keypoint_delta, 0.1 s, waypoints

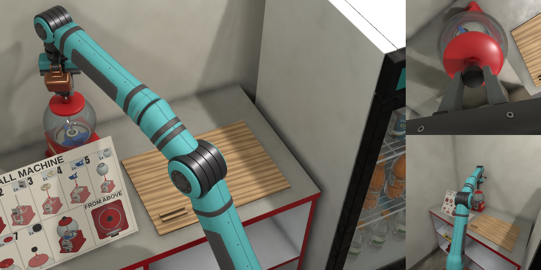R -377 1275 1399, 0 100 -7, 100 0 9, 28. Base. Camera 1569, 1 72 69, 100 -2 0

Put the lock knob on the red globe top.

R500507501529499500473499495 B500500500
